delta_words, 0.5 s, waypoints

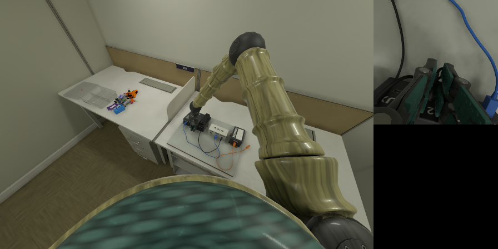R 57 827 645, -2 100 -6, -88 1 48, 10. Camera 898, 0 77 64, 100 0 0

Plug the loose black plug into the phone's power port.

R right 4 down 2 away 5 tipaway 3 tipright 2 close 10
